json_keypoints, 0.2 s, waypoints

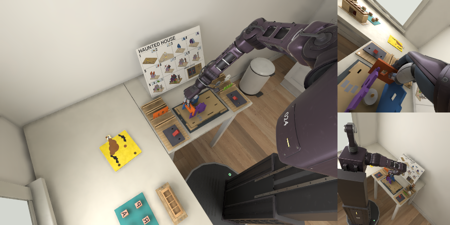R 358 -311 105, 4 13 -99, 72 68 12, 0, tips 13 35 103, 21 45 106, 5 43 104, -9 36 47, -19 36 43. Base. Camera 353 242 921, 10 -50 -86, -97 -25 3
{"arm": {"points": [352.5, -326.1, 224.1, 350.5, -317.3, 104.1, 365.0, -303.7, 106.5], "thumb": [13.2, 35.4, 103.0], "index": [21.2, 45.4, 106.4], "middle": [5.2, 42.5, 103.8], "ring": [-8.9, 36.0, 46.7], "little": [-18.6, 35.6, 42.6]}, "base": [0.0, 0.0, 0.000]}

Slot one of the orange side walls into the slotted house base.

{"arm": {"points": [352.5, -330.1, 219.5, 350.6, -319.0, 99.6, 365.5, -305.3, 102.4], "thumb": [18.9, 68.2, 81.1], "index": [12.9, 20.3, 92.4], "middle": [3.6, 28.4, 93.9], "ring": [-9.1, 36.2, 46.4], "little": [-18.2, 35.5, 42.6]}}
